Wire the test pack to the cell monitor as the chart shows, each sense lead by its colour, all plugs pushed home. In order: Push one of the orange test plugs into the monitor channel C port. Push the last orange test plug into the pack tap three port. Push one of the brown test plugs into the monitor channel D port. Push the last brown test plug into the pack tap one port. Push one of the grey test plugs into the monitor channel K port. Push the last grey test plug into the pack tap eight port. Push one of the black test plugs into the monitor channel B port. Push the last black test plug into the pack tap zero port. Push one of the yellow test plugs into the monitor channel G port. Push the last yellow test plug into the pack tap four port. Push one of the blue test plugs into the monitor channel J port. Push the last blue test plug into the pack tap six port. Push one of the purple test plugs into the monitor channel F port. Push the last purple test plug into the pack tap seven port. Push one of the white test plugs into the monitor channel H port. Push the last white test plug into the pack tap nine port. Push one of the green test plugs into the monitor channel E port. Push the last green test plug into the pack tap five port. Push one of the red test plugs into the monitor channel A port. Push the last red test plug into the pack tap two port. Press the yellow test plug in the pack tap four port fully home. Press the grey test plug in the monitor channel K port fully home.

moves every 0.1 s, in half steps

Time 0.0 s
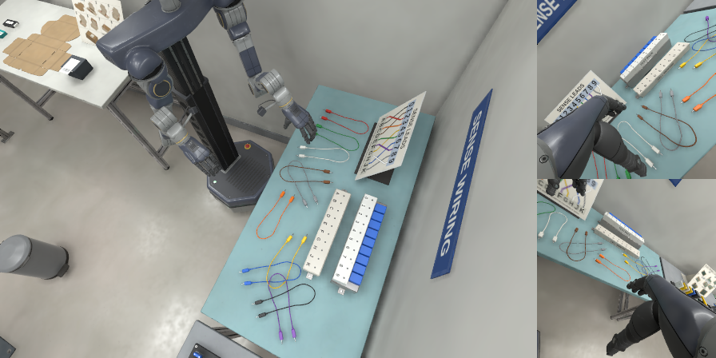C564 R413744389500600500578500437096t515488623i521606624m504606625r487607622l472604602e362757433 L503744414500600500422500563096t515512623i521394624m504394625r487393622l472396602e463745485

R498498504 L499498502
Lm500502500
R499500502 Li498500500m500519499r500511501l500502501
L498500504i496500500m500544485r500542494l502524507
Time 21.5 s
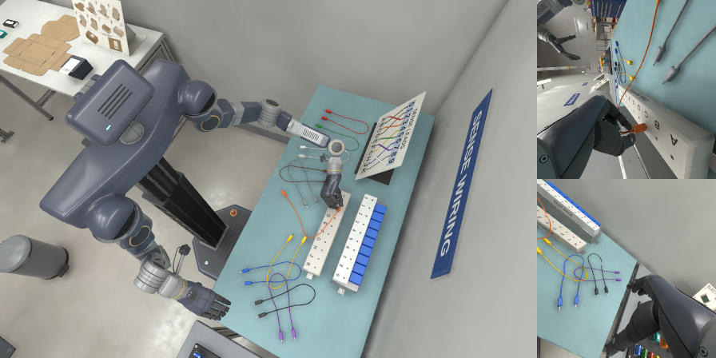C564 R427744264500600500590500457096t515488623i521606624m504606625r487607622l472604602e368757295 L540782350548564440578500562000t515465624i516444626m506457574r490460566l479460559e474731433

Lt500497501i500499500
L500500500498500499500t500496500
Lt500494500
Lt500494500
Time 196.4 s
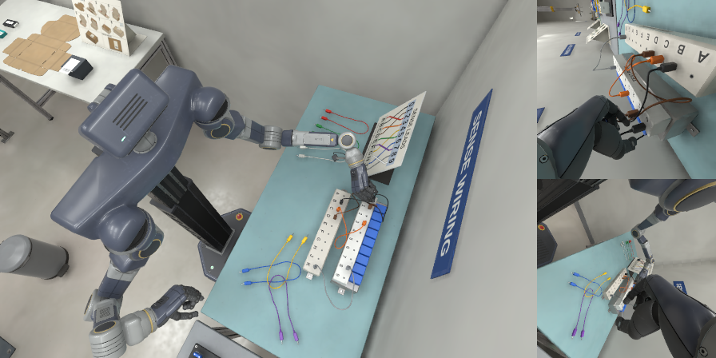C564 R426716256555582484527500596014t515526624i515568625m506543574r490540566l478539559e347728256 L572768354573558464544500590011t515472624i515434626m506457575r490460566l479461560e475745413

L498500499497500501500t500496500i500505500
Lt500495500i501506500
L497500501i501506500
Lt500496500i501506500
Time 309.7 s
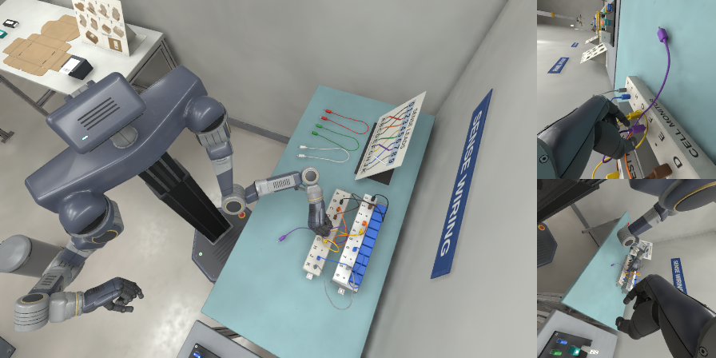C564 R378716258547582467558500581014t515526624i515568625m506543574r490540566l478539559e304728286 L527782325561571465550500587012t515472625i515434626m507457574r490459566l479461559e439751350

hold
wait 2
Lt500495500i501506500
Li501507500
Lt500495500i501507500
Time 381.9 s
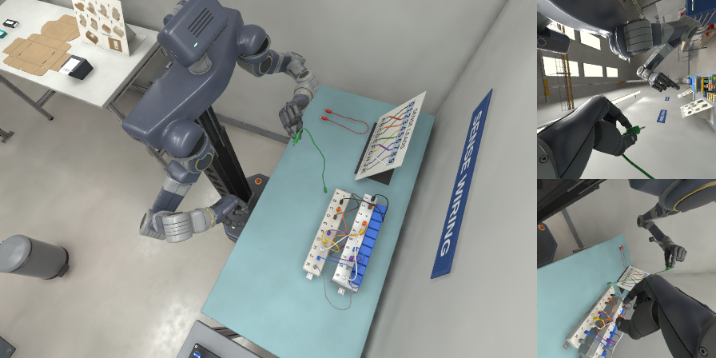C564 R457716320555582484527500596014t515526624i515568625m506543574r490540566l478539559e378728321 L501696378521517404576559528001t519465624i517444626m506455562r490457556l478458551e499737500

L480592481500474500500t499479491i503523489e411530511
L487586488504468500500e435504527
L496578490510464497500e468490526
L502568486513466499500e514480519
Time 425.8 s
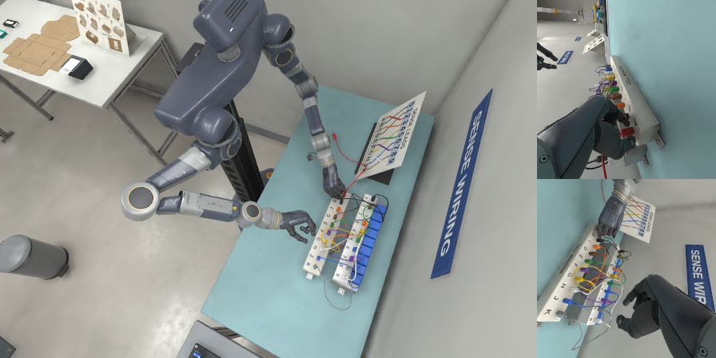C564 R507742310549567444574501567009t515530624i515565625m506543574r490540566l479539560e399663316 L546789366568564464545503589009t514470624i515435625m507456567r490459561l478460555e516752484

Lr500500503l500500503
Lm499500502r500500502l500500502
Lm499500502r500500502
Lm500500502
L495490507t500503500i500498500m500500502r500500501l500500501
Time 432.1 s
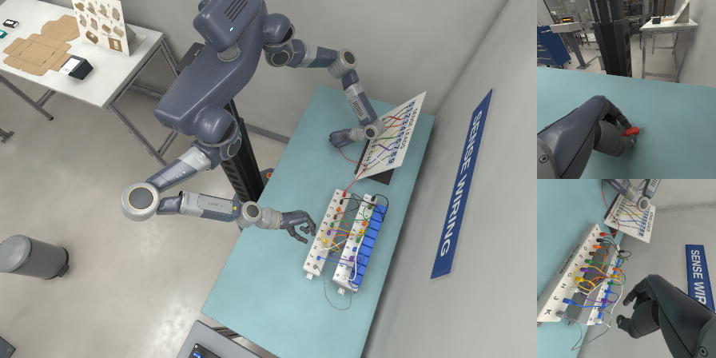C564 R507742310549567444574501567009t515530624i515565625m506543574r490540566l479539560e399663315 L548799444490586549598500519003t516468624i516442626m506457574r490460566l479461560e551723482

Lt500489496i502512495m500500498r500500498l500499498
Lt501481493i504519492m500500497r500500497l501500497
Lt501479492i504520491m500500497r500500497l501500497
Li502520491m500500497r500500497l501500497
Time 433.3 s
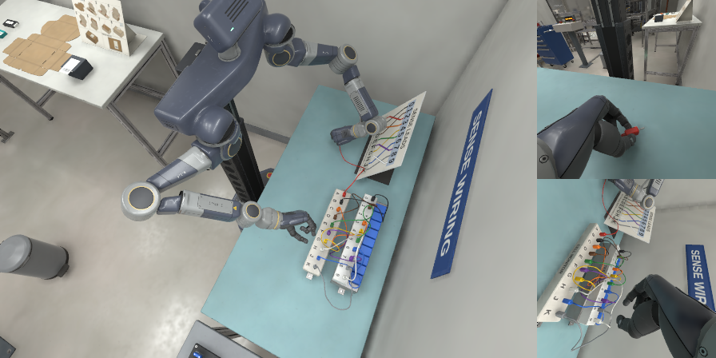C564 R508742310549567444574501567009t515530624i515565625m506543574r490540566l479539560e399663316 L549793444491588546598499522001t516466624i516444625m507457565r490459557l479460552e552720485

L516406483480484492500t504491498i501507498
L527406472477482488500t503490497i501508497m500499498r500499499l500499499e505462541
L533410462477482488500t502487496i502511496r500498499e510462523
L538414455476482490500t501486495i502514495e507470514
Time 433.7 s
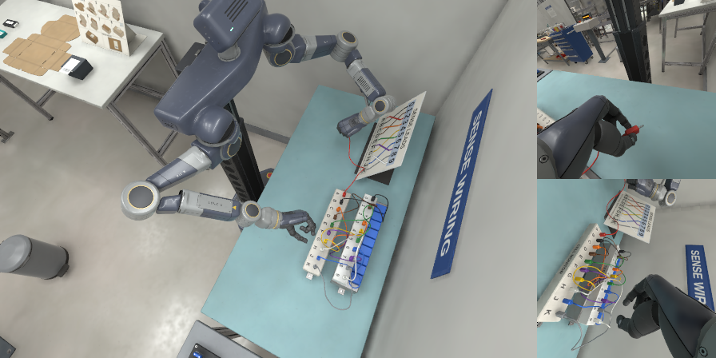C564 R507742310549567444574501567009t515530624i515565625m506543574r490540566l479539560e399663316 L555773436494596529594495535002t518466624i516443625m507455563r490457556l478458551e553713494

L541416454476482490500t501484494i503516493e508472507
L541416454479482489500t501482493i503518492e509472504
L538418455479482489500t502480492i504520491e512472498
L536418454477482488500
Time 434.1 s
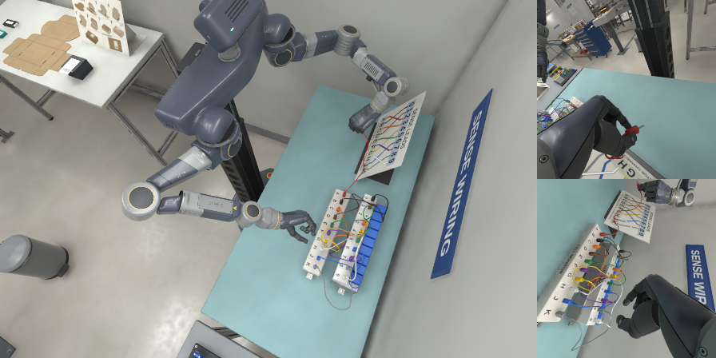C564 R507742310549567444574501567009t515530624i515565625m506543574r490540566l479539560e399663316 L564755425499599511587495548001t518466624i516444625m507455563r490457556l478458551e555706496

L537418452477482488500t501480492
L538422449477482488500
L535426445475482488500e510478491
L528442438473480487500e506490492
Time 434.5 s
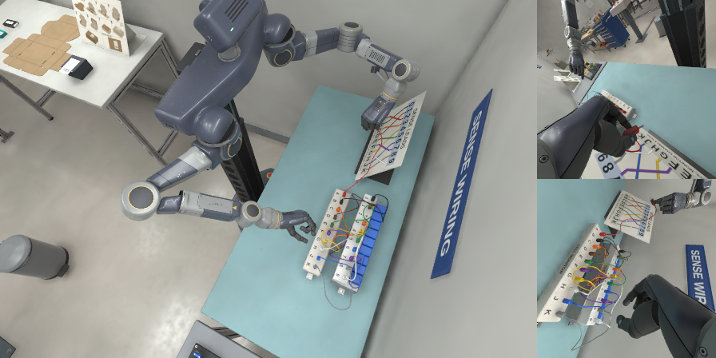C564 R507742310549567444574501567009t515530624i515565625m506543574r490540566l479539560e399663316 L573738412508599493580498561001t518466624i516444625m507455563r490457556l478458551e557702494

L516460429473480487500e503506488
L501490418473480487500e499522487
L488518413473478487500e495536487
L478536411473480487500e489548485
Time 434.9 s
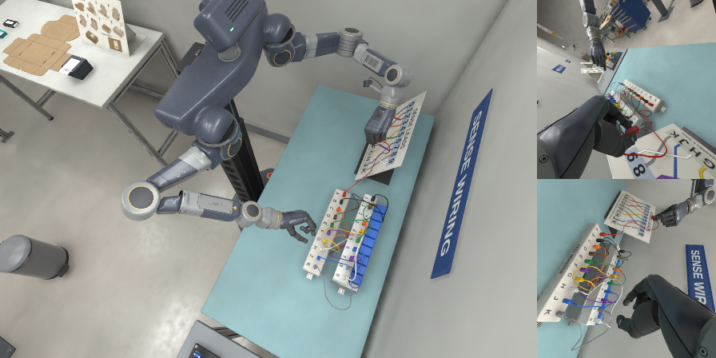C564 R507742310549567444574501567009t515530624i515565625m506543574r490540566l479539560e399663316 L573737393519595476569504572001t518466624i516444625m507455563r490457556l478458551e557705491

L474546411473482487500e486554481
L473550413475482488500e486554477
L470550414477482488500e485554472
L471548412475482488500e484550465
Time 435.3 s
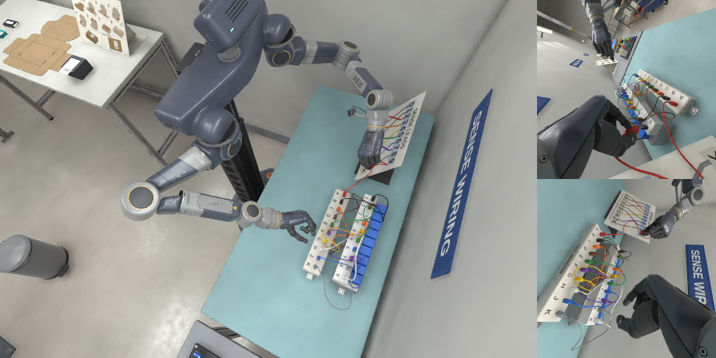C564 R507742310549567444574502567009t515530624i515565625m506543574r490540566l479539560e399663316 L568747373531588463559513580001t518466624i516444625m507455563r490457556l478458551e554716486

L473542409475482488500t500480492
L474530405474480485500
L475518403474480485500
L479506405471480486500
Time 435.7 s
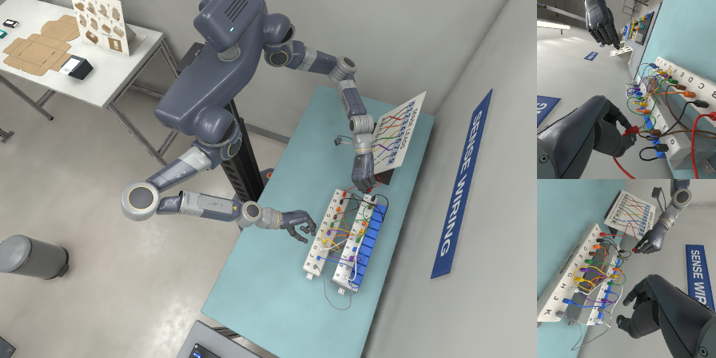C564 R507742310549567444574501567009t515530624i515565625m506543574r490540566l479539560e399663316 L563752351545576453549523584001t517466624i516444625m507455563r490457556l478458551e551726475

L486506412469478485500
L494532435471478486500
L499562461476480486500
L502568486483488489500
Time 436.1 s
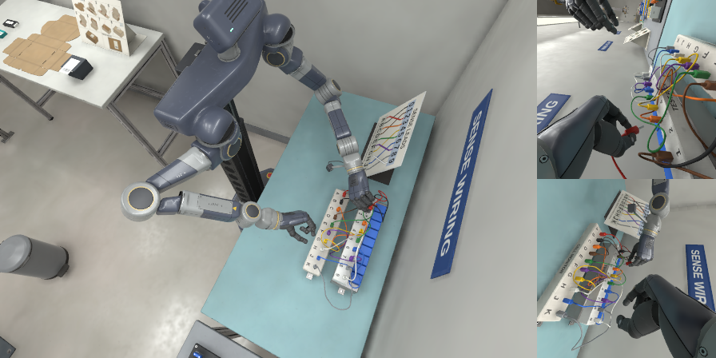C564 R507742309549567444574501567009t515530624i515565625m506543574r490540566l479539560e399663316 L563760338558562447539536585001t517466624i516444625m507455563r490457556l478458551e537741464

L500556500492494494500
L501532503t500483494i503517493
Lt499490497i502511496
Lt499492498i501508497
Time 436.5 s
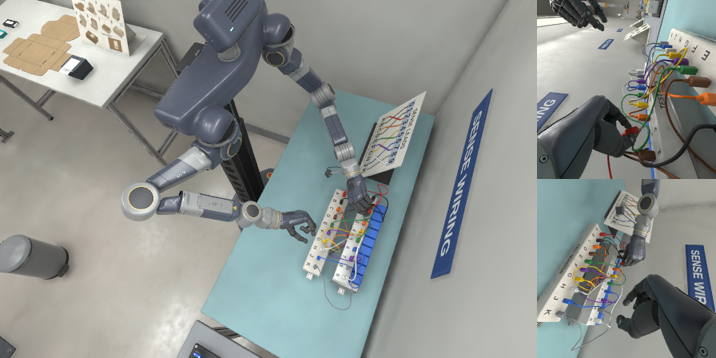C564 R507742310549567444574501567009t515530624i515565625m506543574r490540566l479539560e399663316 L564766337560560447538537585002t516466624i516444625m507455563r490457556l478458551e531746463

L498500504
L498498504502500501500t501491497
L501498503511500505500
L503498499522500509500
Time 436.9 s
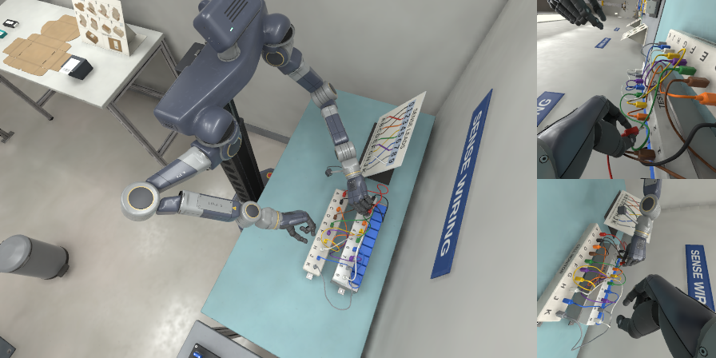C564 R507742310549567444574501567009t515530624i515565625m506543574r490540566l479539560e399663316 L564766338559564451537533587002t516467624i516443625m507455563r490457556l478458551e533745462

L502498496530500512500
L502498496531500513500
L502498496530500512500
L501498498529500514500t501490497i501509497
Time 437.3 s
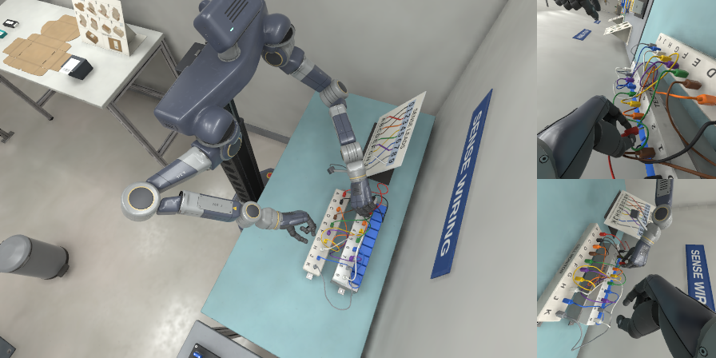C564 R507742309549567444574501567009t515530624i515565625m506543574r490540566l479539560e399663316 L564767337552579467535516593002t516467624i516443625m507455563r490457556l478458551e542736455

L501498498529500514500t501491498
L501498498530500512500t501490497
L502498496528500511500t501491497i501508497
L502498496527500513500
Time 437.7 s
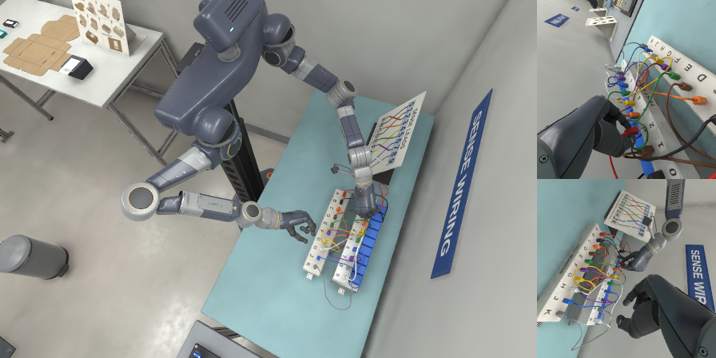C564 R507742310549567444574501567009t515530624i515565625m506543574r490540566l479539560e399663316 L565767336544588486534498594002t516466624i516443625m507455563r490457556l478458551e547726446

L502500496529500514500
L502498496528500511500
L500498500517500507500
L498498504
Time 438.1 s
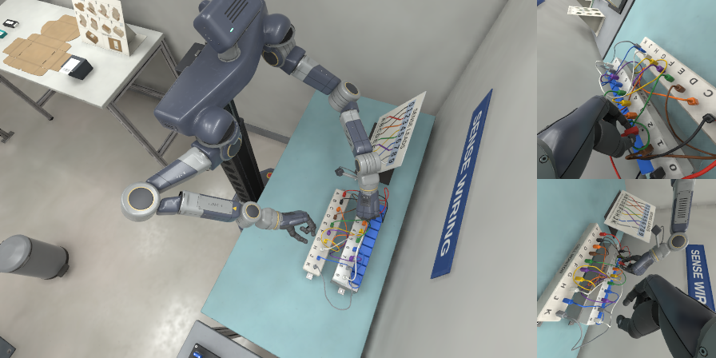C564 R507742309549567444574501567009t515530624i515565625m506543574r490540566l479539560e399663316 L565768336538592501535485593002t516466624i516443625m507455563r490457556l478458551e548718436

hold
hold
hold
hold
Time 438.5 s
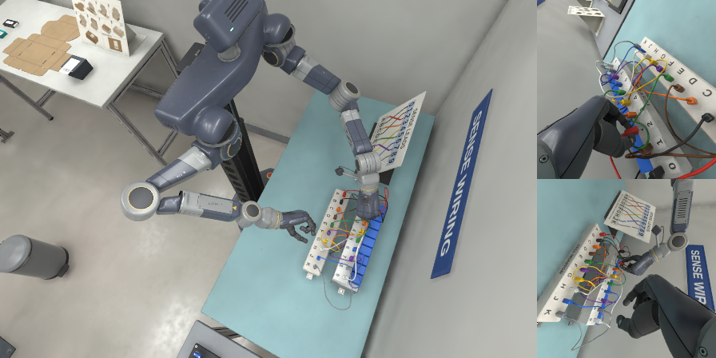C564 R507742310549567444574501567009t515530624i515565625m506543574r490540566l479539560e399663316 L565767336538592500534486593002t516466624i516443625m507455563r490457556l478458551e548718436

L497498503492504488500
L496496505485506474500
L494496508480508470500e505522541
L493496508480508470500t502490497i502510497
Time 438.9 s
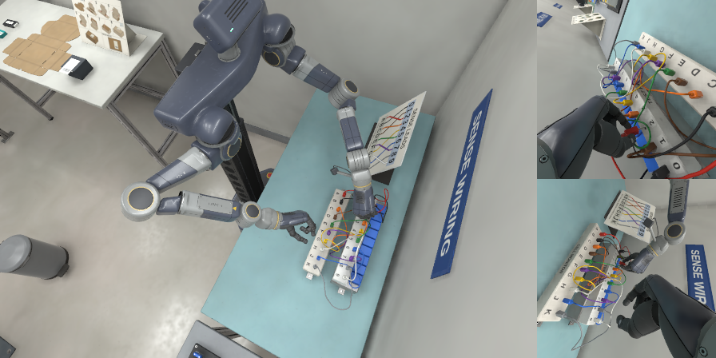C564 R507742309549567444574501567009t515530624i515565625m506543574r490540566l479539560e399663316 L565767336551585490536489593002t516466624i516443625m507455563r490457556l478458551e548722442

L493498508480508470500t502491498i501508498
L491502507480508470500t502490497i502510497
L493504508480508470500t501491498i501509497
L493506508480508470500
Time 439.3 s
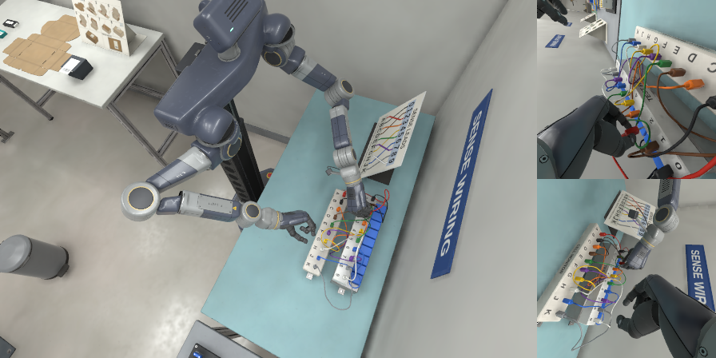C564 R507742310549567444574501567009t515530624i515565625m506543574r490540566l479539560e399663316 L564766336567569474540495592002t517466624i516443625m507455562r490457556l478458551e546730450

L490508509480508470500
L490506509481506473500t501490497i502510497
L493502508490504483500t501491497i502509497
hold
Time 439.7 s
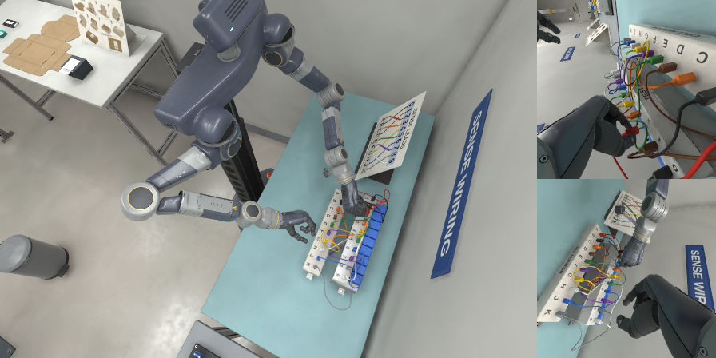C564 R507742310549567444574501567009t515530624i515565625m506543574r490540566l479539560e399663316 L562767337577553463544499590002t517466624i516443626m507455562r490457556l478458551e539739456

Li501509497
hold
hold
hold
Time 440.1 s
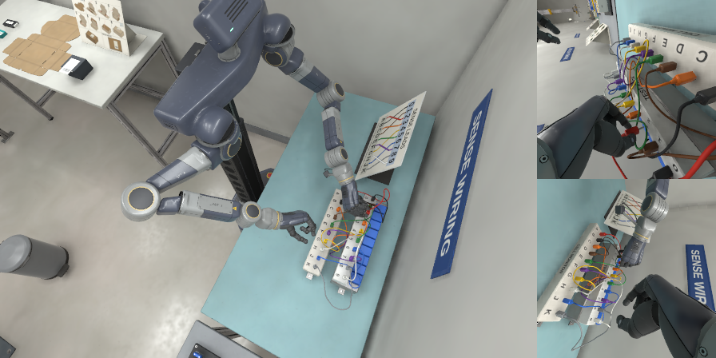C564 R507742309549567444574501567009t515530624i515565625m506543574r490540566l479539560e399663316 L563767337577552463544498590002t517466624i516443625m507455562r490457556l478458551e539739456

L498498504498500499500
L498498506
hold
L500498504
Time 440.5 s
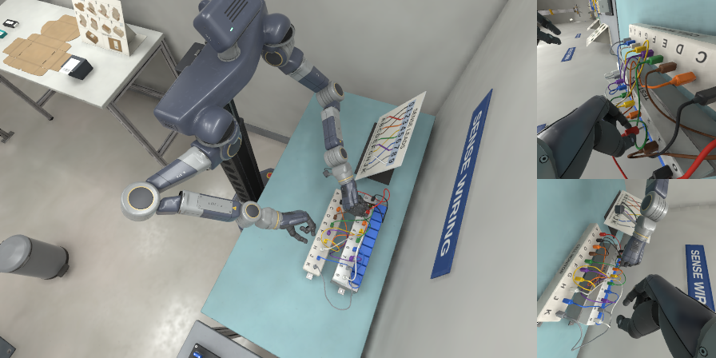C564 R507742310549567444574501567009t515530624i515565625m506543574r490540566l479539560e399663316 L562767338577552463544499590002t517466624i516443625m507455562r490457556l478458551e538739457

L501498503
hold
L499502502501500498500
L500506500504500495500
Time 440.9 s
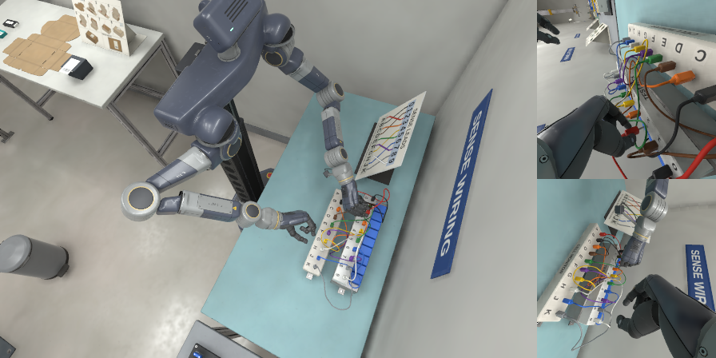C564 R507742310549567444574501567009t515530624i515565625m506543574r490540566l479539560e399663316 L563767337577551463544498590002t517466624i516443625m507455562r490457556l478458551e538739457

L501510498504500495500
L500508500
L499508502
L500508504
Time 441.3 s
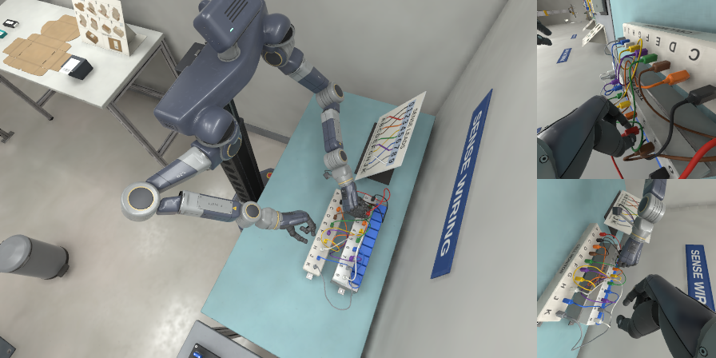C564 R507742310549567444574501567009t515530624i515565625m506543574r490540566l479539560e399663316 L563769337579551464544496590002t517466624i516443625m507455562r490457556l478458551e538739456

L500506504
hold
Lt502489497i502511496
Lt502487496i502513495
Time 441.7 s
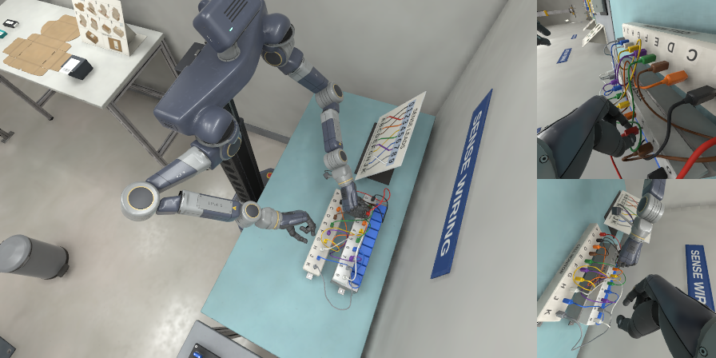C564 R507742310549567444574501567009t515530624i515565625m506543574r490540566l479539560e399663316 L563770337579550464544496590002t516466624i516443625m507455562r490457556l478458551e538740456

Lt502485495i503516494
L502506505t503475490i505524489m500500501r500500501
L504516510t505465482i507533480
L507526514i507534480
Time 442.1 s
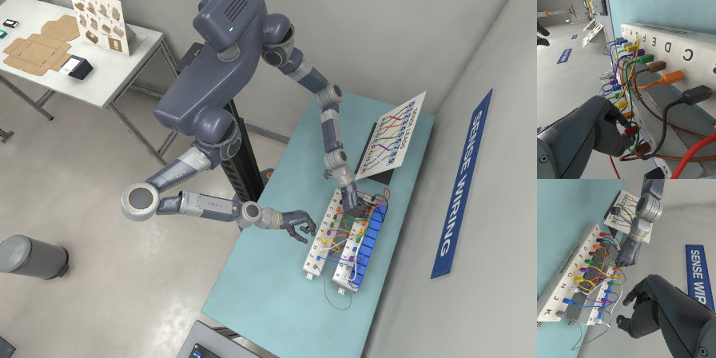C564 R507742310549567444574501567009t515530624i515565625m506543574r490540566l479539560e399663315 L563771337578550464544496590000t516465623i516443625m507455563r490457556l478458551e537740456

L507536514t505465482i508535479r500500499
L507538514t505466483
L510530513t505466483i508538478m500500499
L508516512
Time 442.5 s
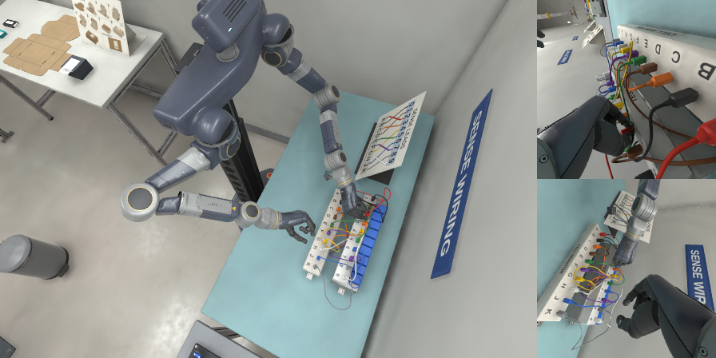C564 R507742310549567444574501567009t515530624i515565625m506543574r490540566l479539560e399663315 L563774338578549462545497589000t514462622i516441626m507455563r490457556l478458551e535742457

hold
hold
hold
L504506506502500501500t505471486i508538480m500500501r500500501l500500501
L499498502500500500500t503486495i504522491m500500504r500501502l501501503
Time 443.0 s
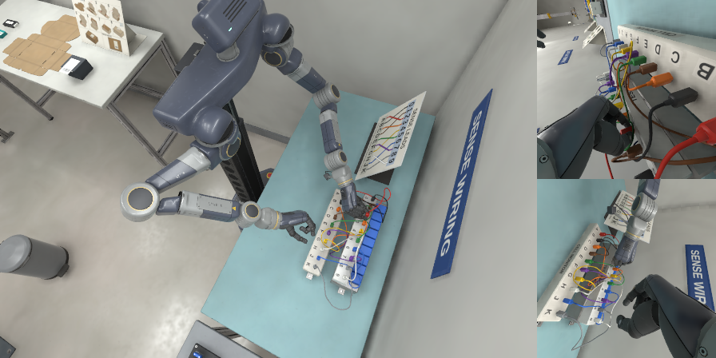C564 R507742310549567444574501567009t515530624i515565625m506543574r490540566l479539560e399663315 L563774338578550462545497589000t514461623i515440626m507455563r490457556l478458551e536742458

L499498502t501503501i500503498m500501509r500502505l501502507
Lt500508501i499495499m500501506r500502508l500501505
Lt500509501i499495499l500501503
Lt500509501i499496500m499500502r500501505l500500502
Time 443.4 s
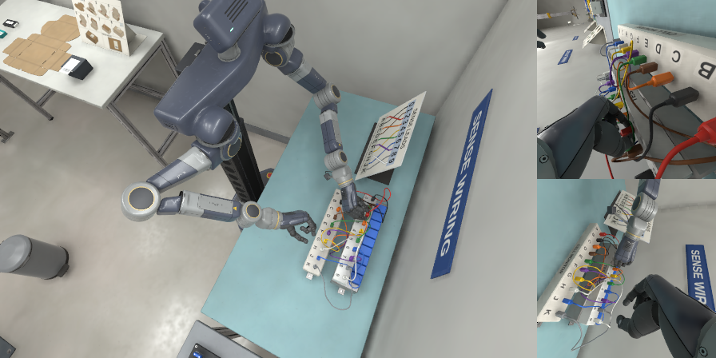C564 R508742310549567444574501567009t515530624i515565625m506543574r490540566l479539560e399663316 L563774338578550462545497589004t515466623i515438625m507456570r490459563l478460557e535742458

Lt500507501i499496500r500500502
Lt500507501m500500502r500500501l500500502
Li499496501m500500502
Lt500503501m500500502
Lt500496500i500502500m500500501r500500499l501500499
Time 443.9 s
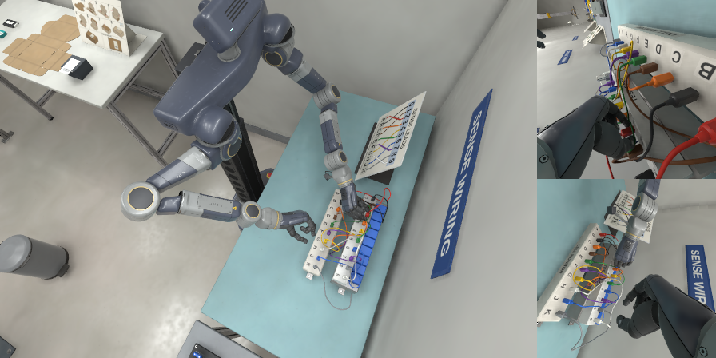C564 R507742310549567444574501567009t515530624i515565625m506543574r490540566l479539560e399663316 L563774338578550462545497589007t515469624i515437625m506457573r490460566l478461559e535742458

Lt501492498i501506498m500500497r500500497l501500497
Lt501494499i501505499
Lt500498500i500502500m500500497r500500497l500500498
R499494502500496500500 L496488505t500504501i500497501m500500497r500500497l500499498
